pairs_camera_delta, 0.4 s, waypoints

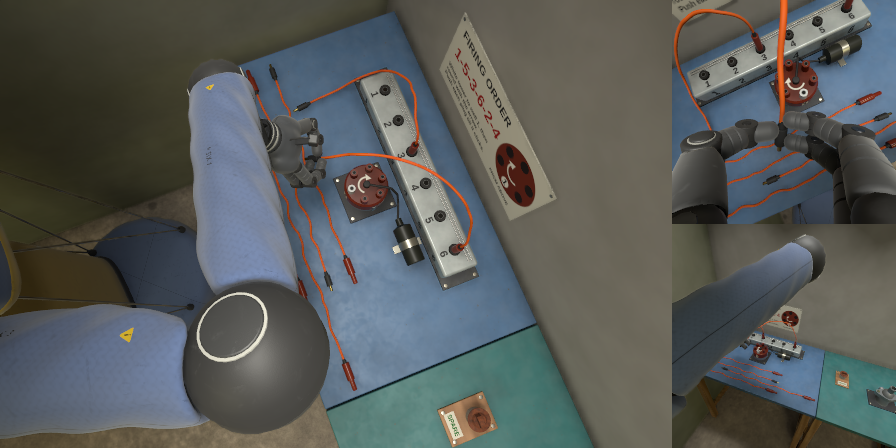R -39 -141 963, 47 10 88, -11 99 -5, 5, tips 0 -18 160, 15 8 161, -15 11 161. Base. Camera 1121, 0 -18 -98

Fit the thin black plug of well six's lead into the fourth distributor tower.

position x=+48 y=+13 z=-9 rotation rx=-0.4 ry=+14.2 rz=-9.8 grip=-5 thumb thumb_x=+0 thumb_y=+21 thumb_z=-14 index index_x=+0 index_y=-17 index_z=-10 middle middle_x=+0 middle_y=-19 middle_z=-11 | base forward=+0 left=+0 turn_left=+0.0
